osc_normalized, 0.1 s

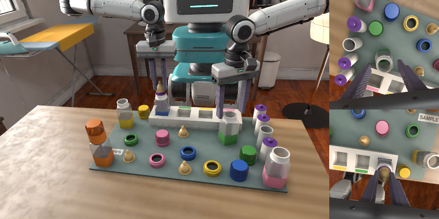R 333 -143 166, 0 0 -100, 1 -100 0, 25. L 428 111 136, 0 0 -100, 47 -88 0, 69. Base. Camera 1050 57 558, -80 -21 -56, -21 98 -7

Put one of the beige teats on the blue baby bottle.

[-0.001, 0.000, -0.024, 0.000, 0.000, 0.000, 0.63, 0.002, 0.003, -0.091, 0.000, 0.000, 0.000, -0.07, 0.000, 0.000, 0.000]
